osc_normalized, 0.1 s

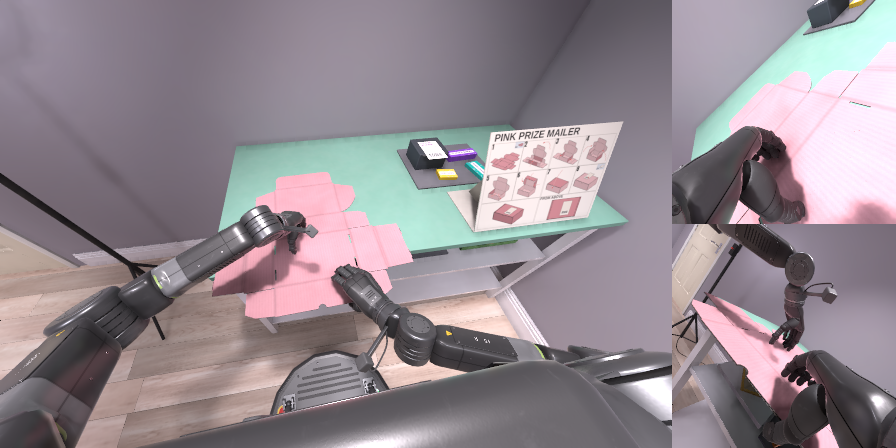R 304 -79 803, 45 23 -86, 76 41 50, 67, tips 15 5 125, 21 88 125, 4 88 125, -12 89 122, -28 90 109. L 487 31 817, -1 -5 -100, -94 33 -1, 72, tips 14 -3 124, 21 -92 126, 4 -88 125, -12 -93 122, -28 -94 108. Base. Head -10 50. Camera 78 -14 1390, 61 -11 -78, -17 -98 0

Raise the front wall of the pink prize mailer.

[0.006, -0.001, 0.000, 0.000, 0.000, 0.000, -0.41, 0.000, 0.000, 0.000, 0.000, 0.000, 0.000, 0.000, 0.000, 0.000, 0.000, 0.000, 0.000, 0.000, 0.000, 0.000, 0.000, 0.000, 0.000, 0.000, 0.000, 0.000, -0.71, 0.000, 0.000, 0.000, 0.000, 0.000, 0.000, 0.000, -0.006, 0.000, 0.000, 0.000, 0.000, 0.000, 0.000, 0.000, 0.000, 0.000, 0.000, 0.000, 0.000]
